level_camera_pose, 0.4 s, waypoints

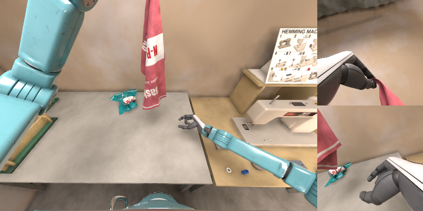R 128 514 358, -88 45 17, 18 -3 98, 18, tips 15 24 124, 15 70 125, 6 43 74. L -33 -51 463, 48 37 80, -4 92 -40, 0, tips 10 -39 126, 17 -49 125, 6 -44 66. Base. Head 0 46. Camera 610, 0 72 70, 100 0 0
R532629340412545517518497598018t500500500i500500500m500500500 L492487366548537580496592460000t500500500i500500500m500500500 B500500500 E500500

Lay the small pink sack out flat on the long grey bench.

R528629339415540535539502592018i500499500 L494487364521535591509592462001t505484496i501510496m500499498 E501500
